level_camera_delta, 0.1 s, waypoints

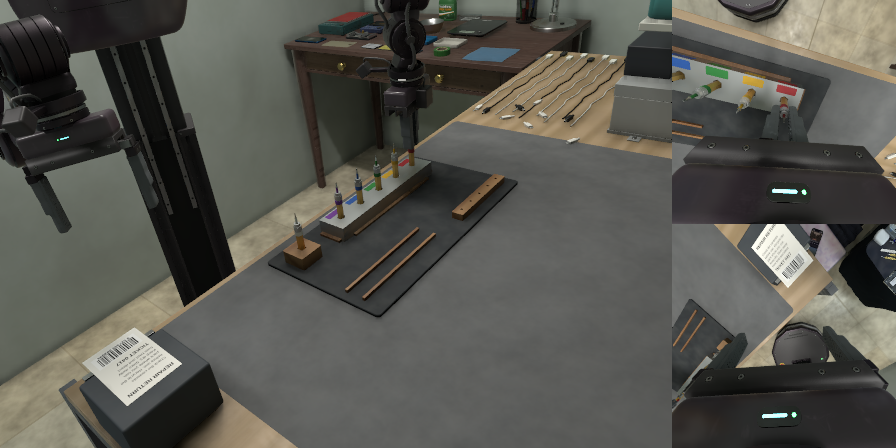R -348 319 594, 12 99 -13, -98 10 -15, 110. L 93 451 983, 0 100 0, 52 0 85, 12. Base. Camera 539, -7 54 84, 99 13 0

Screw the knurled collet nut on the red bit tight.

R500500500501500501500 L500500500500525500497 B500500500
